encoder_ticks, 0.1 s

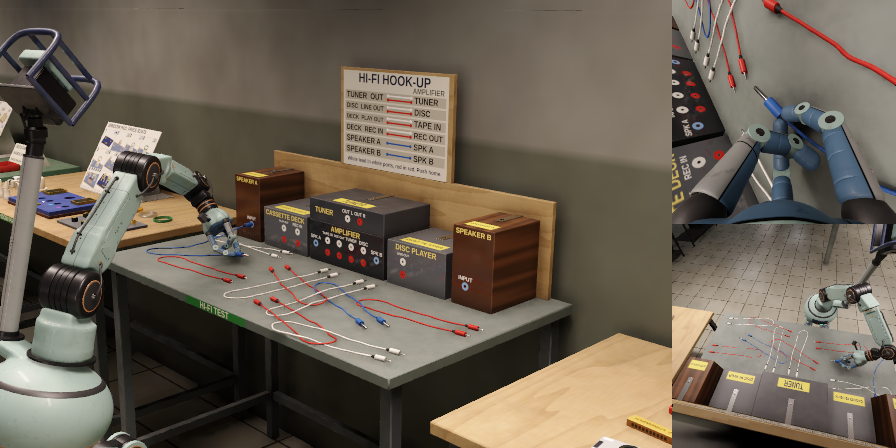R joints -29 30 71 -47 90 -55, 547 98 31, 8 -71 -70, -6 70 -71, 14, tips 0 28 100, 9 0 143, -8 0 142. Torso joints 44. Base. Camera -935 -1950 745, 66 71 -24, 73 -68 0
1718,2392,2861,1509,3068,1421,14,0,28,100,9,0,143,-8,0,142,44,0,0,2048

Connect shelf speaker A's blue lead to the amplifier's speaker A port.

1717,2388,2857,1510,3075,1415,0,0,28,101,-4,0,136,6,-2,134,44,0,0,2048
